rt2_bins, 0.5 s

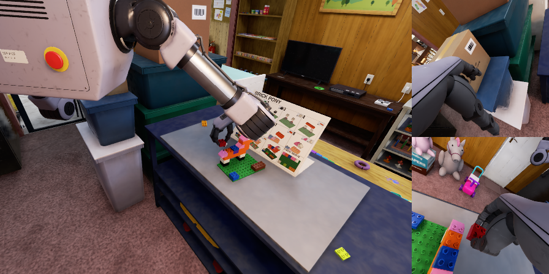R 297 -416 131, 0 -1 -100, -42 91 -1, 25, tips 15 25 124, 22 65 125, 5 66 125, -12 43 56, -28 40 51. L 470 275 352, 0 0 -100, -100 0 0, 96, tips 15 12 123, 26 -105 124, 5 -106 125, -16 -106 122, -40 -102 103. Base. Camera -486 -376 642, 84 4 -53, 8 -100 5

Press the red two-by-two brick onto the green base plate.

0 82 58 122 129 127 153 227 128 128 128 128 128 128 128 128 128 128 128 128 128 128 128 128 128 128 128 128 128 0 128 128 128 128 128 128 128 128 128 128 128 128 128 128 128 128 128 128
